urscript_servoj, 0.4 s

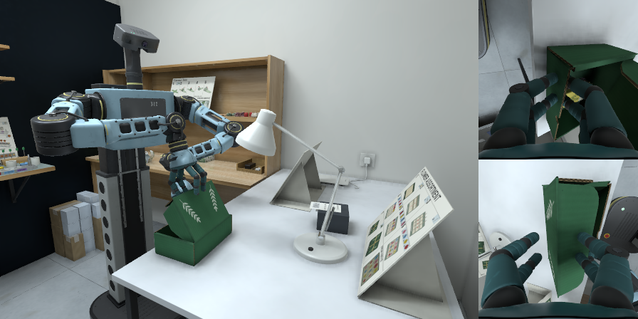R joints 76 33 -84 115 63 -87 -113, 449 -52 936, 29 7 -96, -93 -23 -29, 55, tips 19 -35 131, 19 35 131, -19 36 131, -19 -35 131. L joints 67 21 -114 121 23 -84 -50, 356 14 801, 52 -7 -85, 83 29 48, 0, tips 19 6 131, 19 -8 130, -19 -8 130, -19 6 130. Torso joints 703. Base. Camera 1084 -568 1212, -63 75 -21, 77 64 1
servoj([1.3277, 0.5792, -1.4646, 2.0106, 1.0958, -1.5180, -1.9658]) # right
rq_move(131) # right
set_thumb([0.019, -0.035, 0.131]) # right
set_index([0.019, 0.035, 0.131]) # right
set_middle([-0.019, 0.036, 0.131]) # right
set_ring([-0.019, -0.035, 0.131]) # right
servoj([1.1760, 0.3726, -1.9832, 2.1113, 0.4040, -1.4656, -0.8702]) # left
rq_move(255) # left
set_thumb([0.019, 0.006, 0.131]) # left
set_index([0.019, -0.008, 0.130]) # left
set_middle([-0.019, -0.008, 0.130]) # left
set_ring([-0.019, 0.006, 0.130]) # left
set_torso([0.703])
set_base([0.000, 0.000, 0.0000])

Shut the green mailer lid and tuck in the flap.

servoj([1.3078, 0.5864, -1.4818, 2.0140, 1.0614, -1.4925, -1.9606]) # right
rq_move(154) # right
set_thumb([0.019, -0.027, 0.131]) # right
set_index([0.019, 0.034, 0.131]) # right
set_middle([-0.019, 0.033, 0.131]) # right
set_ring([-0.019, -0.027, 0.131]) # right
servoj([1.1766, 0.3717, -1.9853, 2.1142, 0.3966, -1.4698, -0.8673]) # left
set_thumb([0.019, 0.000, 0.128]) # left
set_index([0.019, 0.001, 0.126]) # left
set_middle([-0.019, 0.001, 0.126]) # left
set_ring([-0.019, -0.003, 0.125]) # left
set_base([0.000, 0.000, -0.0004])
